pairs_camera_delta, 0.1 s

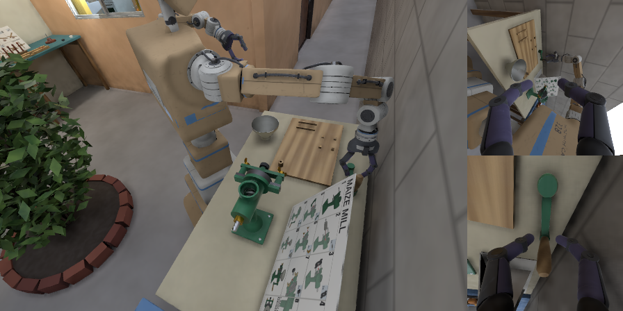R 446 64 799, 9 83 55, 96 7 -26, 36, tips 0 -27 146, 0 26 147. L 44 -487 1050, 65 71 -27, 26 -54 -80, 41, tips 0 29 146, 0 -29 146. Base. Camera 754, -14 -68 -72

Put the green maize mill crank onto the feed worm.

R: position x=+6 y=+22 z=+28 rotation rx=-0.4 ry=+0.3 rz=+0.4 grip=+1 thumb thumb_x=+0 thumb_y=+0 thumb_z=+0 index index_x=+0 index_y=+0 index_z=+0 | L: position x=+0 y=+0 z=+0 rotation rx=-0.1 ry=+0.0 rz=+0.0 index index_x=+0 index_y=+0 index_z=+0 | base forward=+0 left=+0 turn_left=+0.0
